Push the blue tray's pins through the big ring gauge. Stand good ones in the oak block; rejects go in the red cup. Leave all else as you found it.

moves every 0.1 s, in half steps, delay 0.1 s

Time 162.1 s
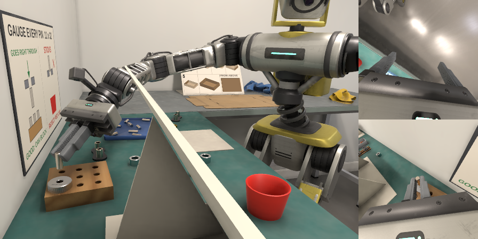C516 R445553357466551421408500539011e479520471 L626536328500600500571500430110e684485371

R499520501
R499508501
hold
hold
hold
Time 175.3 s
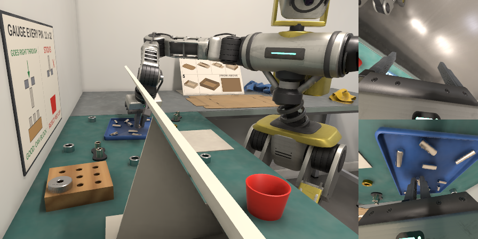C516 R466567467480588543410500456010e476499514 L626536328500600500571500430110e684485371

R493414471474516489500
R487412444467520487500
R482434414464522487500e496472477
R477462391462522488500
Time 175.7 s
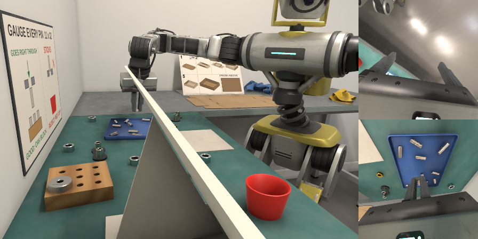C516 R463549458491597525405500468010e477494515 L626536328500600500571500430110e684485371

R476482381464520490500
R476488381464520492500
R475490380463520495500
R476492381461522495500
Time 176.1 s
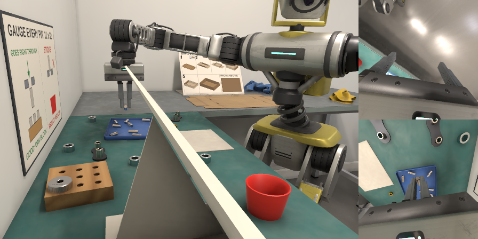C516 R458544433501600499401500483010e475492502 L626536328500600500571500430110e684485371

R476496381459522496500
R478496383459522499500
R478496383456524502500e498510462
R476498384455526503500
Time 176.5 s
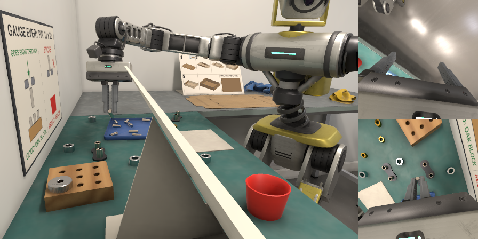C516 R454543408501595470400500499010e474495493 L626536328500600500571500430110e684485371

R478500386453526505500
R479504387453526507500
R479504387453526510500
R480504386451526512500
